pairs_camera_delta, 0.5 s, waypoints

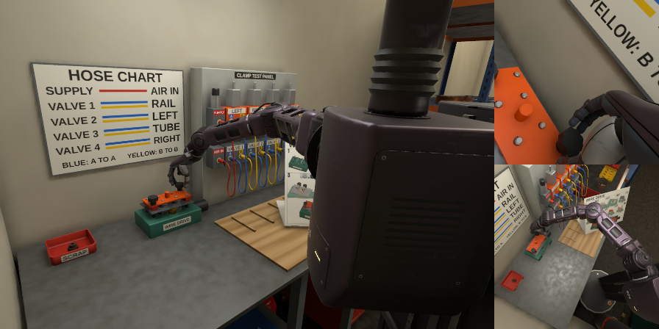R -240 68 989, -4 95 30, -88 -18 44, 37, tips 12 14 104, 20 64 106, 6 64 105, -8 33 55, -18 32 48. Base. Camera 497, 4 -95 -30

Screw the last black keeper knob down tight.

position x=+0 y=+0 z=+0 rotation rx=-0.1 ry=-0.8 rz=-0.1 grip=-10 thumb thumb_x=+1 thumb_y=+6 thumb_z=+0 index index_x=+0 index_y=-6 index_z=+0 middle middle_x=+0 middle_y=-4 middle_z=+0 ring ring_x=-1 ring_y=+0 ring_z=+0 little little_x=+1 little_y=+1 little_z=+2 | base forward=+0 left=+0 turn_left=+0.0
